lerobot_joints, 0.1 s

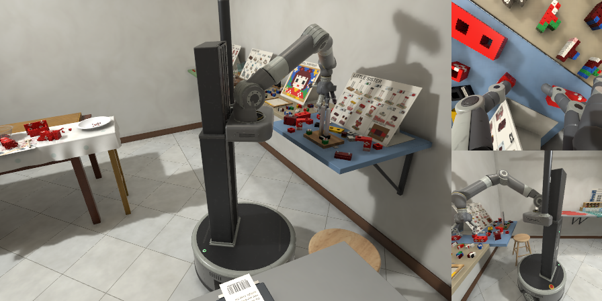R joints -28 54 41 80 -57 69 -5, 454 523 828, 1 2 -100, 47 88 2, 61, tips 0 -44 176, 30 125 157, 0 40 178, -30 119 162. Torso joints 685. Base. Camera 209 -1232 1427, -19 87 -45, 98 18 -7
{"j1.pos": -27.8, "j2.pos": 54.1, "j3.pos": 40.7, "j4.pos": 79.8, "j5.pos": -56.7, "j6.pos": 68.9, "j7.pos": -5.0, "grip.pos": 40, "thumb_x.pos": 0.0, "thumb_y.pos": -44.1, "thumb_z.pos": 176.2, "index_x.pos": 30.3, "index_y.pos": 124.5, "index_z.pos": 157.1, "middle_x.pos": 0.0, "middle_y.pos": 40.1, "middle_z.pos": 178.0, "ring_x.pos": -30.3, "ring_y.pos": 119.3, "ring_z.pos": 161.7, "t1.pos": 685.2, "forward.pos": 0.0, "left.pos": 0.0, "turn_left.pos": 0.0}

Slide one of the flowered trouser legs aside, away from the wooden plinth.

{"j1.pos": -29.7, "j2.pos": 55.3, "j3.pos": 40.3, "j4.pos": 77.5, "j5.pos": -56.9, "j6.pos": 68.8, "j7.pos": -4.4, "grip.pos": 38, "thumb_x.pos": 0.0, "thumb_y.pos": -40.5, "thumb_z.pos": 176.4, "index_x.pos": 30.3, "index_y.pos": 124.6, "index_z.pos": 157.0, "middle_x.pos": 0.0, "middle_y.pos": 40.5, "middle_z.pos": 178.0, "ring_x.pos": -30.3, "ring_y.pos": 124.3, "ring_z.pos": 157.7, "t1.pos": 684.9, "forward.pos": 0.2, "left.pos": 0.0, "turn_left.pos": 0.0}
